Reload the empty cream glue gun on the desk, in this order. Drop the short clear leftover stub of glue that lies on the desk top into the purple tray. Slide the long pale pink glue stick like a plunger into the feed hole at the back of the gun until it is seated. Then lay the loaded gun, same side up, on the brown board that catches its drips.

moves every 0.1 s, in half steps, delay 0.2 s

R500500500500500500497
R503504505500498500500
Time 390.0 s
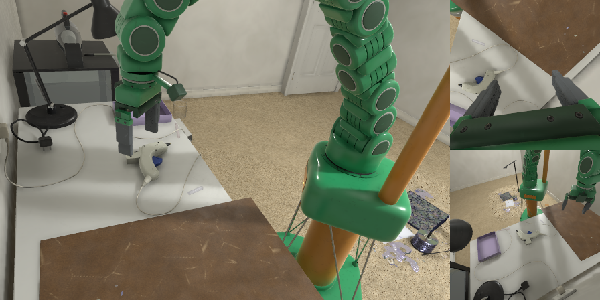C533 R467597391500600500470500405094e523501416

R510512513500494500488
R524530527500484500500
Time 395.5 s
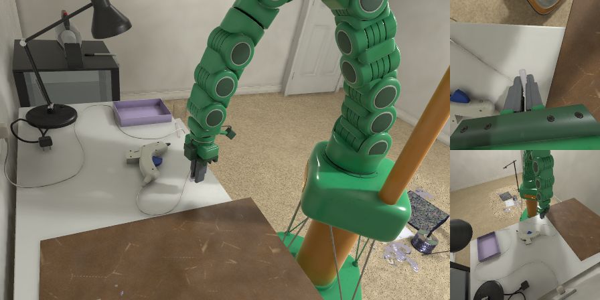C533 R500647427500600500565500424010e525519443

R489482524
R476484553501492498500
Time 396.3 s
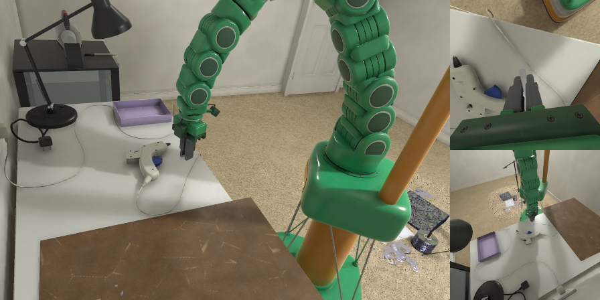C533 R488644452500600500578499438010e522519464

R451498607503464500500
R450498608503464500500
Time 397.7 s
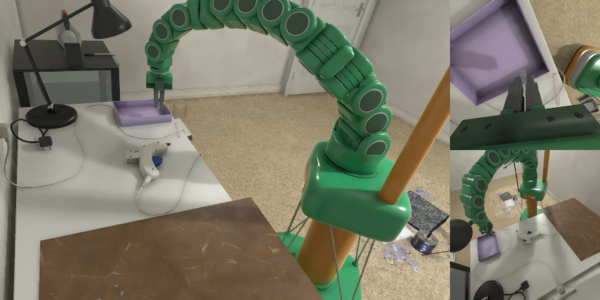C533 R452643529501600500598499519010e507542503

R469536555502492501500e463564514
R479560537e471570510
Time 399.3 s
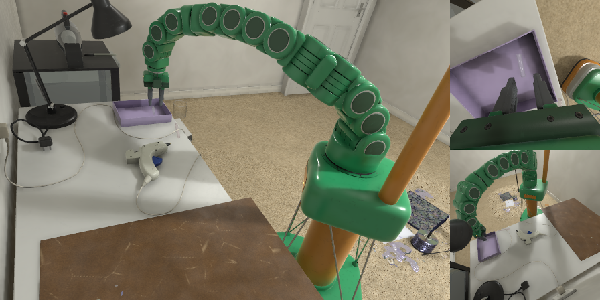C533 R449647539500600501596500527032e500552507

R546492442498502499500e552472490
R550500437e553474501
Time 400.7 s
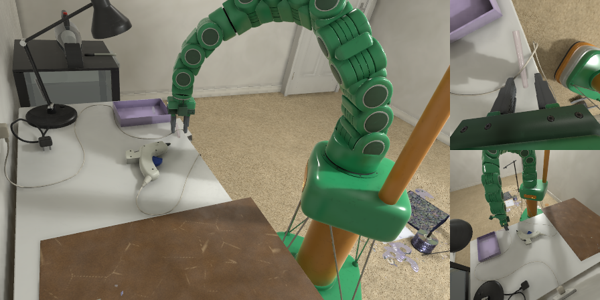C533 R477655504500600500596500527036e524539509

R500502497
R501504496500502500500
R501506493
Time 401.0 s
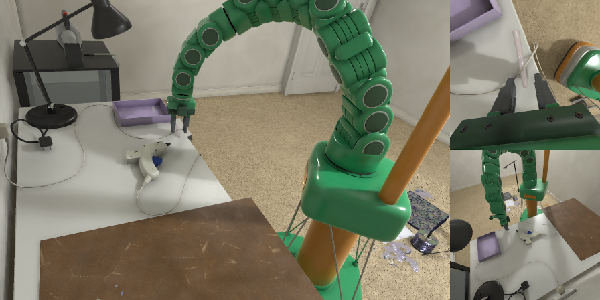C533 R477655504500600500596500527035e524539508

R502506491500504500500
R502506491
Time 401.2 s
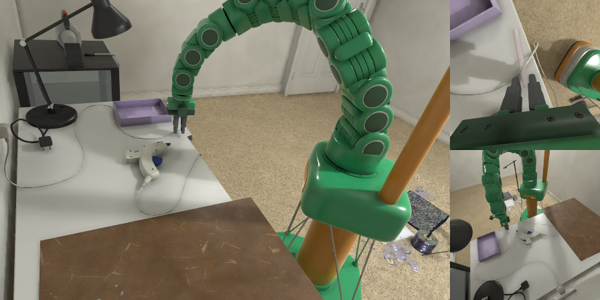C533 R477655503500600500597500526017e524539508

R501506493499502502500
R501506496499502502500
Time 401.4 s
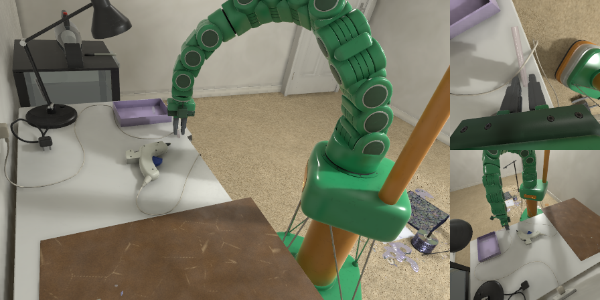C533 R477656502500600500597500525017e523539508

R501508498
R500510500
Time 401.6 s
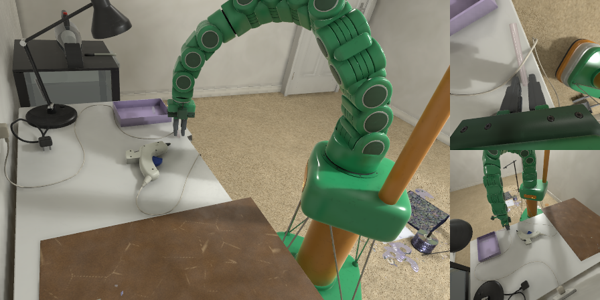C533 R477657501500600500597500524017e523540508

R500512500
R500512500
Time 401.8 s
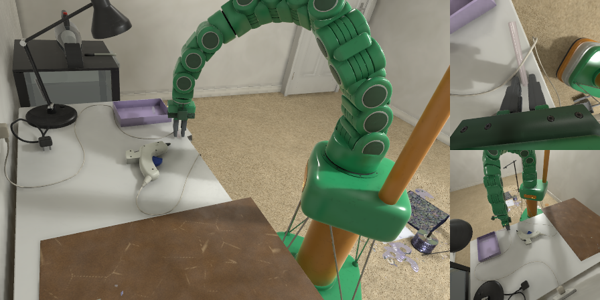C533 R477658501500600500597501523017e523540508

R502512501
R500500500
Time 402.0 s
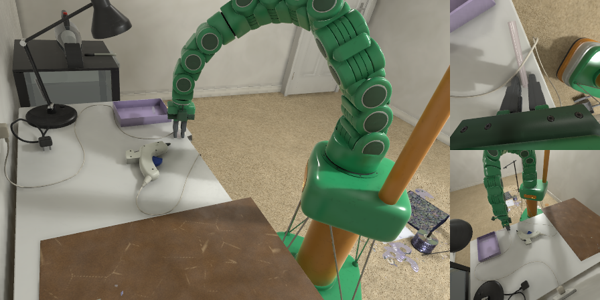C533 R477659501499600500597501523017e523541508

hold
hold
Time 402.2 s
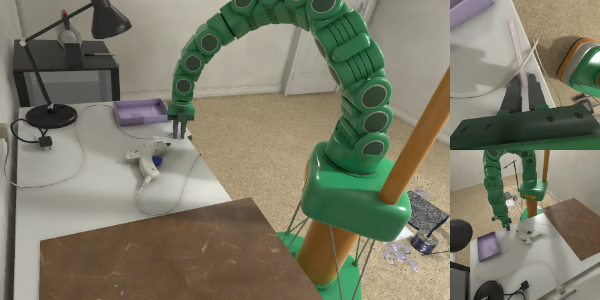C533 R477659501500600500597501523016e522541508

hold
hold
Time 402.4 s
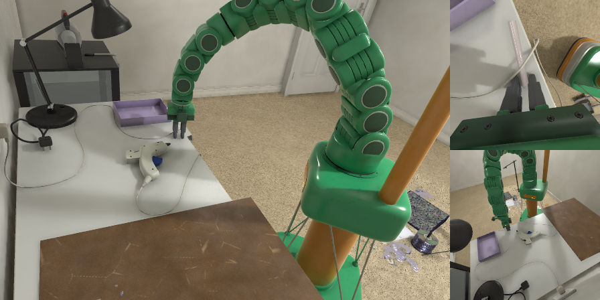C533 R477659501500600500597500523017e522541507

hold
R502500501500500500483
hold
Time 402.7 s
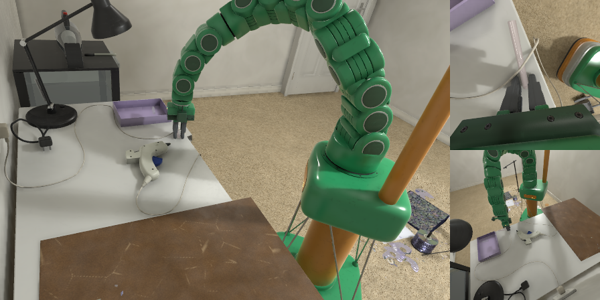C533 R477659501500600500597500523017e522541508

hold
hold
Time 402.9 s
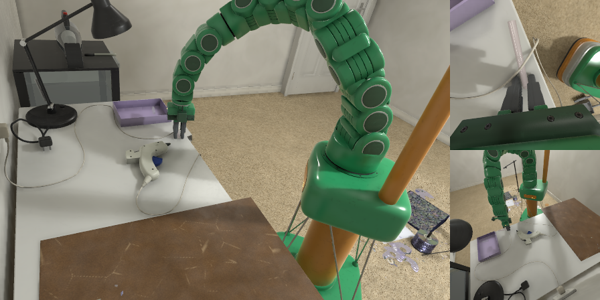C533 R477659501500600500597500523010e522541508

hold
R502498494
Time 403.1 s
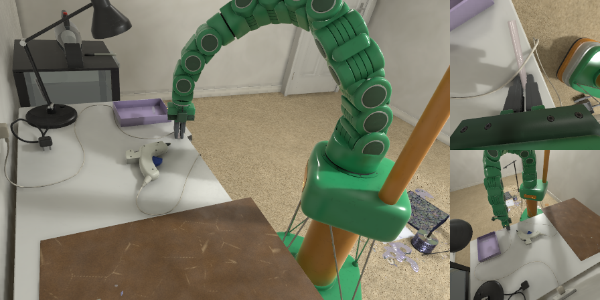C533 R477659501500600500597500523010e522541508

R505494484
R508492468
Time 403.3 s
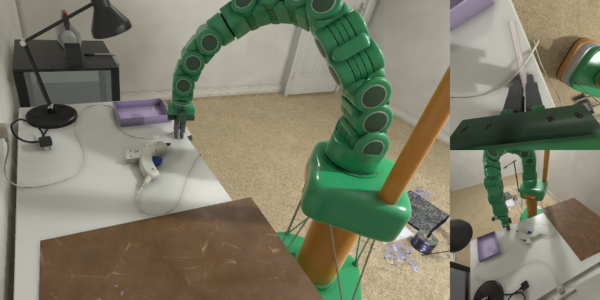C533 R477659501500600500597500523010e522541508

R510492452
R514492444
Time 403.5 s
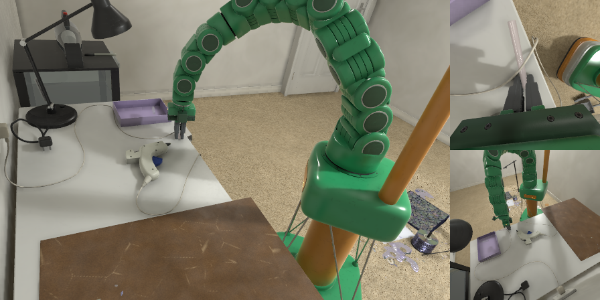C533 R478659499499600500597501523010e522541507

R514492444
R510480449
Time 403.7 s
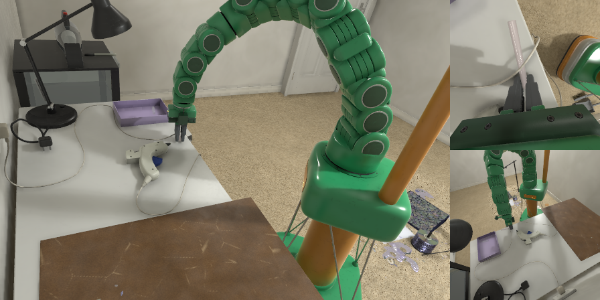C533 R480658493500600500597500523010e522539504

R508466455
R506462469
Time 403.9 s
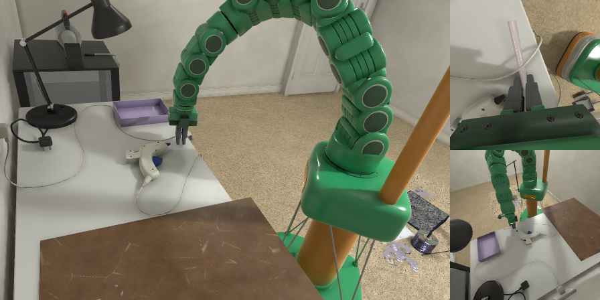C533 R481657488500600500597500523010e521537501

R504468482
R502480494
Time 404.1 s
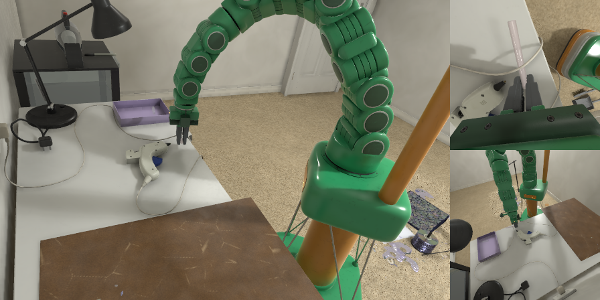C533 R482653483499600500597501523010e522534498

hold
R500498500
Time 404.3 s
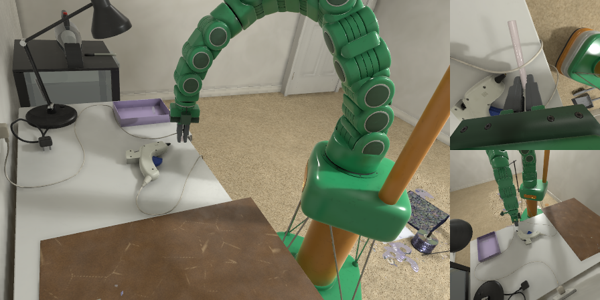C533 R482650482499600500597501523010e524531497

hold
hold
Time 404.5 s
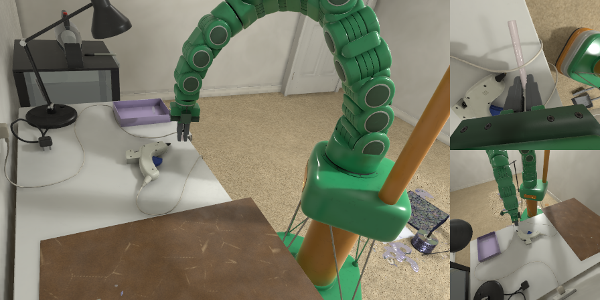C533 R482649482500600500597500523010e524530497

hold
hold
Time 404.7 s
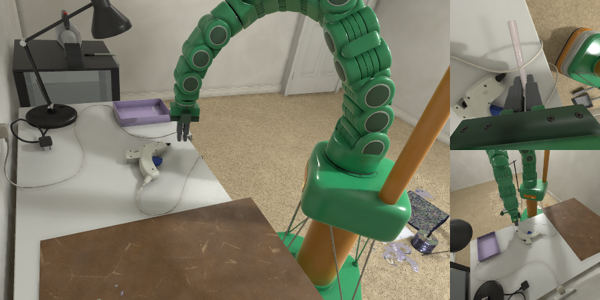C533 R482649482500600500597500523010e524530497

hold
hold
